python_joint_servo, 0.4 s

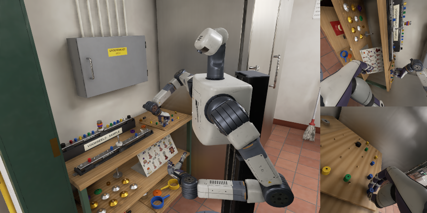R joints 78 88 -112 118 -113 104 -5, 248 -517 35, -9 -8 -99, -75 -65 12, 7, tips 15 35 124, 24 58 125, 6 57 125, -9 40 59, -21 39 54. L joints -36 7 -14 122 77 -64 45, 216 -46 53, -29 -92 26, -64 38 66, 96, tips 15 12 123, 21 -106 124, 4 -106 125, -13 -107 122, -28 -104 102. Torso joints 692. Base. Camera 330 808 662, -4 -94 -34, -100 6 -4
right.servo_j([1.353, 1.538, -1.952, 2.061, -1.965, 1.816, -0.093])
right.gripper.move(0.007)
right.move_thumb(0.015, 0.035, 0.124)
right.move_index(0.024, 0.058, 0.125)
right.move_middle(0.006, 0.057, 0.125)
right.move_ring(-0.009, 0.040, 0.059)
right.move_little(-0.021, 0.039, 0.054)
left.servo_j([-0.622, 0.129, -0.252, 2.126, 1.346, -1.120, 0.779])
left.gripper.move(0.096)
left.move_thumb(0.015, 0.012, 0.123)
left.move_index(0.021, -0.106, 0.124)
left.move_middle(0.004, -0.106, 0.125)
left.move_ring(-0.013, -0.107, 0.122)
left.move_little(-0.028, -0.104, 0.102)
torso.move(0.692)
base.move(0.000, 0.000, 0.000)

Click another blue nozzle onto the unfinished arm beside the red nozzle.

right.servo_j([1.390, 1.491, -1.894, 2.114, -1.948, 1.914, -0.110])
right.gripper.move(0.000)
right.move_thumb(0.016, 0.048, 0.120)
right.move_index(0.023, 0.052, 0.123)
right.move_middle(0.006, 0.051, 0.122)
right.move_ring(-0.010, 0.042, 0.057)
right.move_little(-0.021, 0.040, 0.052)
left.servo_j([-0.621, 0.129, -0.252, 2.125, 1.346, -1.121, 0.781])
